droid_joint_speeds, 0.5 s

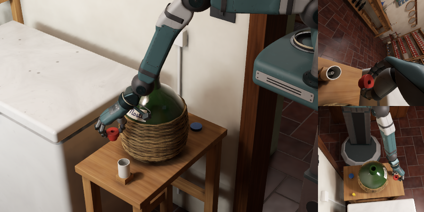R joints -35 80 78 -16 -32, 576 354 868, 26 -21 -94, 50 86 -5, 39, tips 15 19 124, 21 73 125, 4 73 125. Torso joints 883. Camera -584 1272 1958, 59 -58 -56, -71 -70 -2

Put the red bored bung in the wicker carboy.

[0.10, -0.65, 0.69, -0.16, -0.25, 0.75, 0.000, 0.000, 0.000, 0.000, 0.000, 0.000, 0.000, 0.000, 0.000, 0.000]
